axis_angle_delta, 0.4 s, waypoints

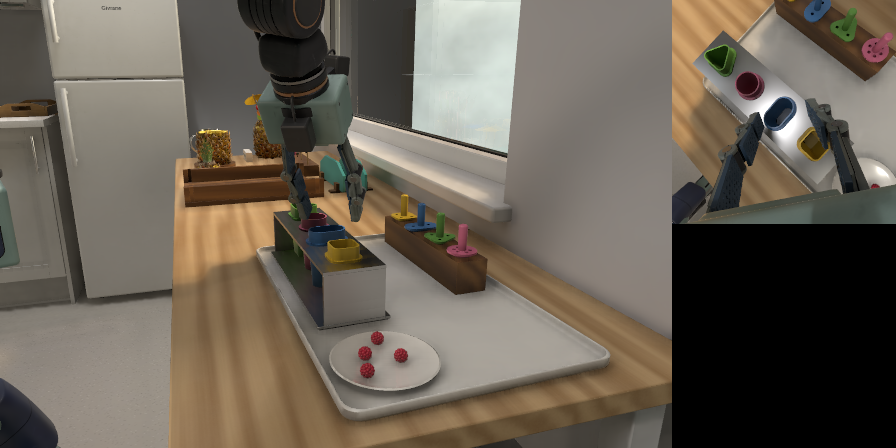R 469 -117 142, 40 28 -87, 61 -79 2, 61. Camera 64 -686 323, 57 77 -29, 81 -59 -1

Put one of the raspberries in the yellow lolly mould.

position: -2.7 -9.6 -0.2; rotation: 0.03 0.01 -1.00 28.0; gripper: 3.0
